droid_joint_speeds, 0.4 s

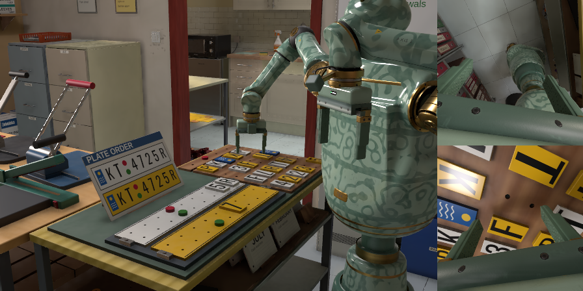R joints 43 123 -93 109 -83 42 77, 123 -612 73, 2 1 -100, -93 37 -1, 91. L joints 139 59 -107 119 160 -121 100, 364 266 357, 0 0 -100, 0 -100 0, 110. Torso joints 373. Base. Camera 946 1026 629, -37 -89 -28, -92 39 -1

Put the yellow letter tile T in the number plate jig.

[0.17, 0.07, -0.50, -0.30, 0.51, -0.19, 0.52, 0.17, 0.00, 0.00, 0.00, 0.00, 0.00, 0.00, 0.00, 0.00, 0.000, 0.000, 0.000, 0.000]
